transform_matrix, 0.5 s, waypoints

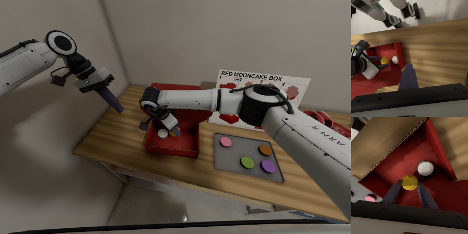R 499 -7 869, 19 -28 -94, 81 58 -1, 55. L 522 228 1001, -5 -33 -94, 15 93 -34, 0. Base. Head -2 48. Camera 149 -2 1356, 67 -2 -74, -3 -100 0
right matrix: -0.549 0.813 0.194 0.499 0.762 0.583 -0.283 -0.007 -0.343 -0.008 -0.939 0.869; gripper: 0.055
left matrix: -0.988 0.147 -0.053 0.522 0.156 0.929 -0.334 0.228 0.000 -0.338 -0.941 1.001; gripper: 0.000
base: 0.000 0.000 0.000
head: -0.031 0.839

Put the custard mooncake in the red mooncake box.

right matrix: -0.556 0.807 0.200 0.503 0.757 0.591 -0.279 -0.008 -0.343 -0.003 -0.939 0.828; gripper: 0.069
left matrix: -0.988 0.147 -0.053 0.522 0.156 0.929 -0.335 0.229 0.000 -0.340 -0.941 1.001
